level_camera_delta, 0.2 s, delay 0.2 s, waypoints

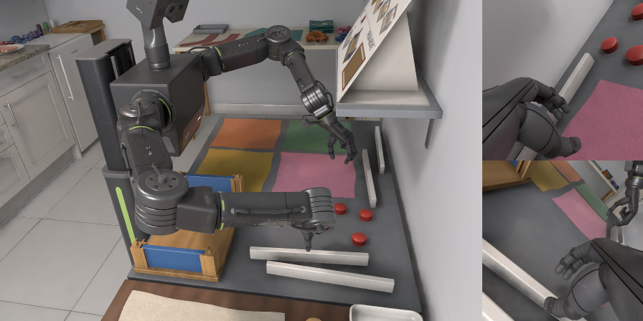R 114 647 674, 0 100 0, 15 0 99, 32, tips 13 17 104, 20 62 105, 5 62 105, -8 34 56, -18 33 50. L 264 636 1019, -1 100 0, -83 0 55, 32, tips 12 -17 105, 20 -62 105, 5 -62 105, -8 -34 56, -18 -33 50. Base. Camera 713, -4 52 85, 100 7 0

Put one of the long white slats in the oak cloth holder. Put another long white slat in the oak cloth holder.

R500510500501500500501t500500500i500500499m499500500r500500500l500500500 L560520490500468499501t500500500m500500500l500500501 B501500500
